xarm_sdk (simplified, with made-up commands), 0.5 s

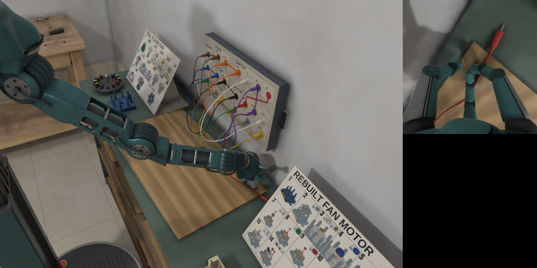R 686 -231 877, 34 0 -94, -92 -18 -34, 13, tips 0 -25 153, 9 5 152, -8 5 153. Base. Camera 121 -834 1766, 38 67 -63, 88 -48 2
arm.set_servo_cartesian([685.8, -231.2, 876.7, -160.1, -3.4, -80.3])
arm.set_gripper_position(76)
arm.move_thumb(0.0, -25.3, 152.8)
arm.move_index(8.7, 5.0, 152.3)
arm.move_middle(-8.2, 4.7, 152.8)
base.move(0.0, 0.0, 0.0)

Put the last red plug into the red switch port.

arm.set_servo_cartesian([662.1, -227.9, 874.6, -160.2, -3.4, -80.3])
arm.set_gripper_position(95)
arm.move_index(9.1, 5.5, 152.8)
arm.move_middle(-12.2, 6.7, 153.1)
